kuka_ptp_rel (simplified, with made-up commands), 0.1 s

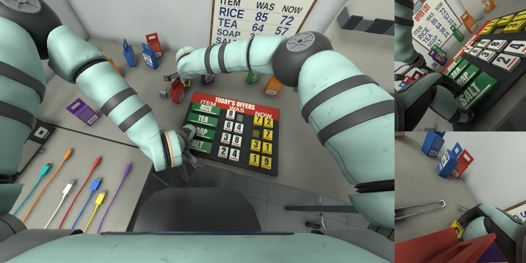R joints 100 16 -105 61 79 -56 96, 624 46 14, 0 0 -100, 100 10 0, 33, tips 13 16 104, 17 61 105, 3 61 105. L joints 108 31 -115 137 57 -89 158, 340 22 28, 1 -4 -100, -96 29 -2, 35, tips 12 -12 104, 17 -59 106, 3 -59 105. Torso joints 220. Base. Head 0 54. Camera 142 0 502, 45 0 -89, 0 -100 0

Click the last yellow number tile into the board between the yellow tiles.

R: GRIP(17.6)
L: PTP_REL {A1 0.14, A2 0.07, A3 0.08, A4 0.14, A5 0.15, A6 -0.04, A7 0.02}
L: GRIP(37.2)
L: SET_thumb({thumb_x -0.1, thumb_y 1.0, thumb_z -0.4})
L: SET_index({index_x 0.0, index_y -1.0, index_z -0.2})
L: SET_middle({middle_x 0.0, middle_y -1.9, middle_z -0.1})
